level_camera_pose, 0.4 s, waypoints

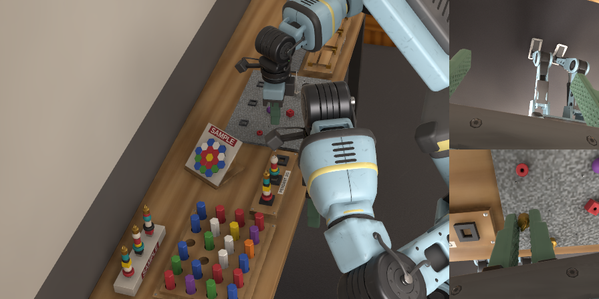R 66 1148 1424, 0 100 -1, 17 1 99, 13. L 124 947 944, 0 100 0, 30 0 95, 110. Base. Camera 2040, -3 66 75, 100 5 0
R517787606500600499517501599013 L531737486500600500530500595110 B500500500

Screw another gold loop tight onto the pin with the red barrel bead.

R515774579500600500551500586000
